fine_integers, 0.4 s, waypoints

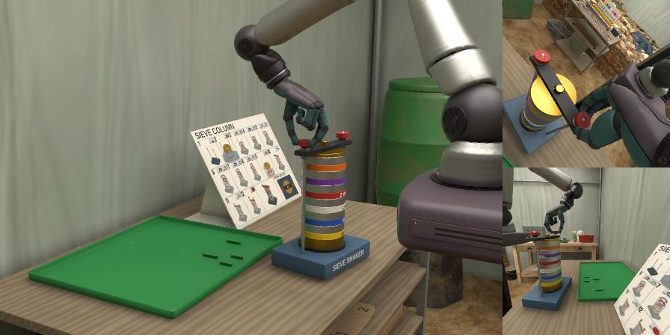R 438 -139 307, 0 0 -100, -95 -31 0, 23, tips 16 27 124, 24 66 125, 6 64 125, -10 43 56, -22 42 51. Base. Camera -113 1058 551, 48 -84 -23, -87 -50 0
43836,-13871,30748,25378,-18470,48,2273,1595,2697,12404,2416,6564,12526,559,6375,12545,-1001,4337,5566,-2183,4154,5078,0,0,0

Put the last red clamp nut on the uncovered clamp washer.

43935,-13952,30796,30274,-8490,5,3019,1634,2251,12417,2406,7013,12538,545,6842,12557,-1013,4363,5544,-2144,4154,5080,-12,4,0
